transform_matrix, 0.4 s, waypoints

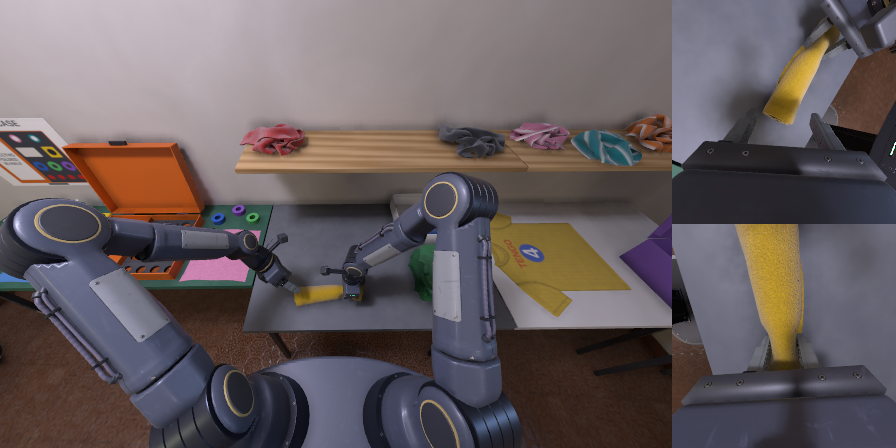R 407 -34 24, 7 11 -99, 100 5 7, 35. L 403 146 102, -1 -49 -87, -82 -49 28, 77. Base. Head 0 48. Camera 52 1 774, 67 0 -74, 0 -100 0
right matrix: -0.058 0.996 0.069 0.407 0.992 0.050 0.112 -0.034 0.108 0.075 -0.991 0.024; gripper: 0.035
left matrix: 0.569 -0.823 -0.008 0.403 -0.722 -0.494 -0.485 0.146 0.395 0.282 -0.874 0.102; gripper: 0.077
base: 0.000 0.000 0.000
head: 0.002 0.837

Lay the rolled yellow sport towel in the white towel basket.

right matrix: -0.058 0.996 0.069 0.407 0.992 0.050 0.112 -0.035 0.108 0.074 -0.991 0.024; gripper: 0.034
left matrix: 0.095 -0.994 0.053 0.399 -0.980 -0.103 -0.169 0.100 0.174 -0.036 -0.984 0.094
head: 0.005 0.836
